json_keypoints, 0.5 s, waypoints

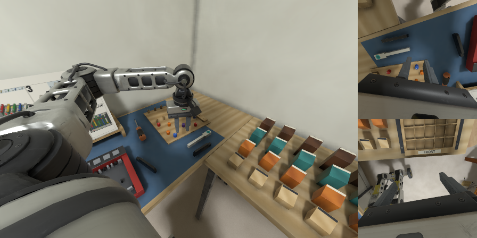R 293 -407 247, 0 0 -100, 0 -100 0, 110. L 393 279 137, 0 0 -100, -78 62 0, 31. Base. Head 40 37. Camera 106 56 461, 61 51 -60, 64 -77 0
{"right": {"points": [292.8, -407.6, 367.4, 292.9, -342.5, 247.5, 292.9, -472.5, 247.4]}, "left": {"points": [393.4, 278.7, 256.9, 373.3, 294.4, 136.9, 413.1, 262.7, 136.9]}, "base": [0.0, 0.0, 0.000], "head": [0.699, 0.650]}

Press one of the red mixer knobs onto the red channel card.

{"right": {"points": [293.5, -406.9, 367.4, 293.5, -341.9, 247.4, 293.5, -471.9, 247.5]}, "left": {"points": [392.4, 279.7, 257.0, 372.2, 295.2, 137.0, 412.3, 263.8, 137.0]}, "base": [0.8, 0.0, -0.014]}
